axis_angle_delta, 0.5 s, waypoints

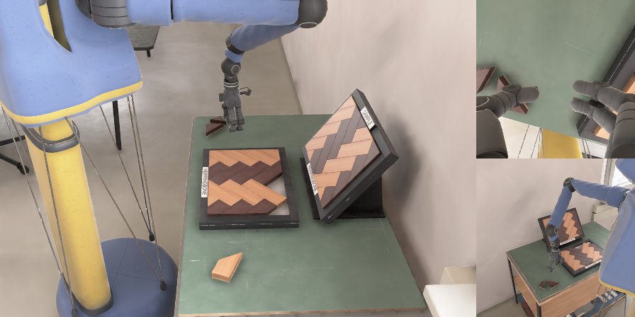R 546 -137 88, 0 0 -100, -30 -95 0, 48, tips 0 -36 159, 15 34 160, -15 34 160. Base. Camera -470 -1571 1094, 49 67 -55, 81 -59 0

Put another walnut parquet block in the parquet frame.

position: -2.5 13.0 -1.5; rotation: 0.01 0.00 1.00 30.1; thumb: 0.0 -0.1 0.1; index: 0.0 0.0 0.0; middle: 0.0 0.0 0.0
base: 0.0 0.0 0.0
